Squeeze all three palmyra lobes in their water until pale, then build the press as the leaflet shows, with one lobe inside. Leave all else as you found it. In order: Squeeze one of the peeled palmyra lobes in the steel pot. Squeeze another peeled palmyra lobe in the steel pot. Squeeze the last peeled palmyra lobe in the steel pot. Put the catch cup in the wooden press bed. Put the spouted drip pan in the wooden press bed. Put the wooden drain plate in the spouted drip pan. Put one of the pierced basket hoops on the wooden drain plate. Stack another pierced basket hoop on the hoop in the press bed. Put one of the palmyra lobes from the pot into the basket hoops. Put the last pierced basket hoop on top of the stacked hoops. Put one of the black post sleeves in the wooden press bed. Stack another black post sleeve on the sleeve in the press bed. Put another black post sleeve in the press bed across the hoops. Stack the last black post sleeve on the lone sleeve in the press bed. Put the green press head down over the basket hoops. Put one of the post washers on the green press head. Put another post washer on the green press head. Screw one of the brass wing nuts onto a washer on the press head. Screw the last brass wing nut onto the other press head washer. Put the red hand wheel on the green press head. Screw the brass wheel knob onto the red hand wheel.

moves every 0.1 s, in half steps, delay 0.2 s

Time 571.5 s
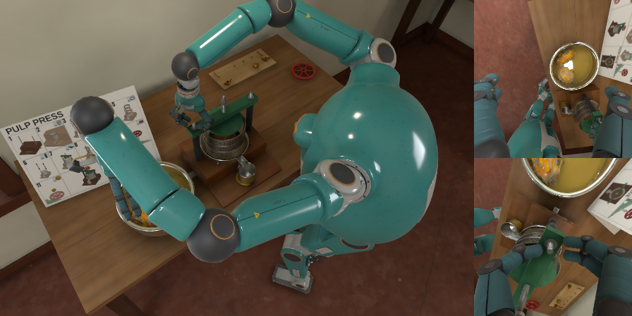C556 R480710419500600500408500540028t500477630i512522630m488522631e542638460 L447678350500600500464500593126t500588637i512413639m488413639e501645303

R501450502e509478492
R500462500e509482492
R500480500
hold
hold
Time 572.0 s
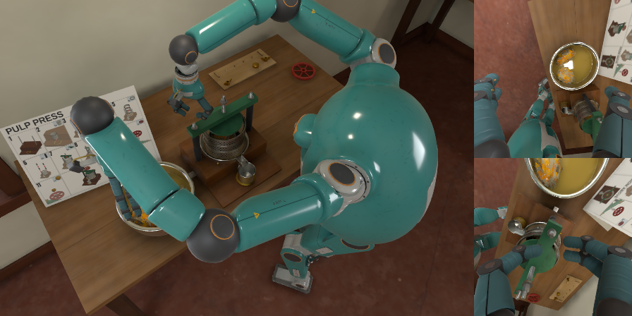C556 R480699419500600500408500540028t500477630i512522630m488522631e544633459 L447678350500600500464500593126t500588637i512413639m488413639e501645303

hold
Rt500498502i500502502m500502502
Rt500489511i500513511m500513511
Rt500470517i500532517m500532517
Rt500457514i500541514m500540514
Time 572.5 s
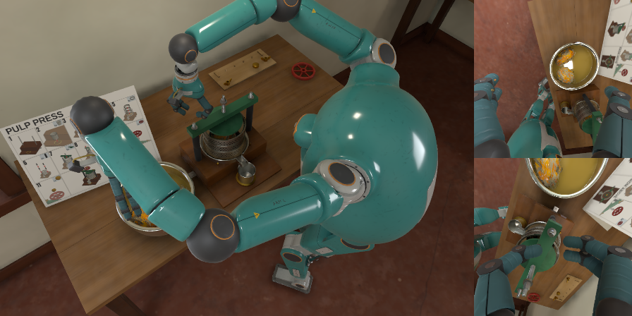C556 R480699419500600500408500540034t500474633i512525634m488525634e544633459 L447678350500600500464500593126t500588637i512413639m488413639e501645303

Rt500464507i500536507m500535506
hold
Rt500488498i500513498m500513498
hold
Ri500504499m500505499
